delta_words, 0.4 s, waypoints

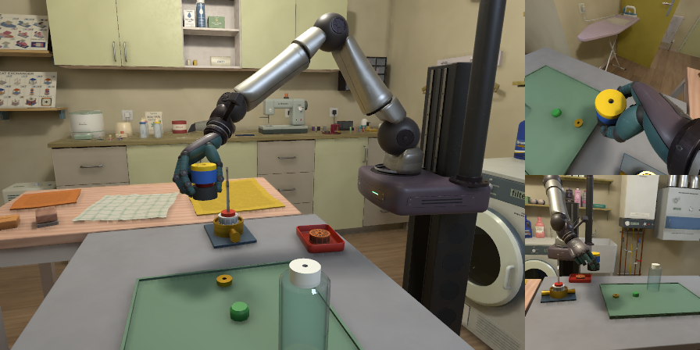R -128 189 704, 23 84 -49, -91 0 -42, 43, tips 15 15 124, 23 73 125, 6 74 125, -10 42 56, -22 41 51. Base. Camera 1187, 0 22 97, 100 0 0

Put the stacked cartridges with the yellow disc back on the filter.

R right 28 up 54 away 152 cw 10 close 15t503532492i498484496m499484495r500500500l501499500 B500500500
